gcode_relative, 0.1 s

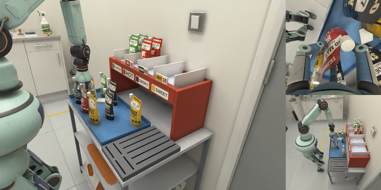R 330 171 111, -1 2 -100, 100 -4 -1, 41, tips 0 -27 147, 25 14 147, -25 15 147. Base. Camera 57 -773 571, 52 73 -44, 82 -58 2

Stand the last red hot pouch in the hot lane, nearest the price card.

G91 G1 X0.0 Y0.0 Z0.0 A0.0 B0.0 C0.0 S21.3
M100 (thumb) 0.0 1.0 0.1
M100 (middle) 1.1 -1.0 0.1
